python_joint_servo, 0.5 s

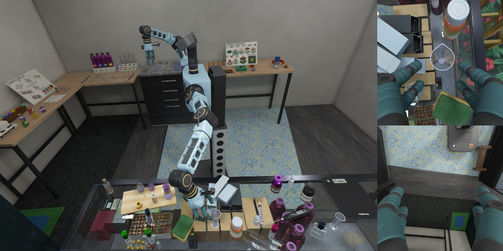R joints 169 57 -131 97 -49 115 125, 352 -316 1337, 0 0 -100, 0 100 0, 112, tips 19 -66 131, 19 66 131, -19 66 131, -19 -66 131. L joints 36 103 -69 48 -82 84 25, 107 792 1015, -41 9 -91, 21 98 0, 56, tips 19 36 131, 19 -37 131, -19 -36 131, -19 36 131. Torso joints 761. Base. Camera 161 1226 1786, -3 -81 -59, -99 9 -8
right.servo_j([2.952, 0.991, -2.283, 1.699, -0.849, 2.011, 2.181])
right.gripper.move(0.112)
right.move_thumb(0.019, -0.066, 0.131)
right.move_index(0.019, 0.066, 0.131)
right.move_middle(-0.019, 0.066, 0.131)
right.move_ring(-0.019, -0.066, 0.131)
left.servo_j([0.624, 1.801, -1.208, 0.835, -1.435, 1.464, 0.433])
left.gripper.move(0.056)
left.move_thumb(0.019, 0.036, 0.131)
left.move_index(0.019, -0.037, 0.131)
left.move_middle(-0.019, -0.036, 0.131)
left.move_ring(-0.019, 0.036, 0.131)
torso.move(0.761)
base.move(0.000, 0.000, 0.000)

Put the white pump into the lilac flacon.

right.servo_j([2.951, 0.990, -2.282, 1.698, -0.848, 2.011, 2.181])
left.servo_j([0.748, 1.842, -1.004, 1.145, -1.463, 1.589, 0.426])
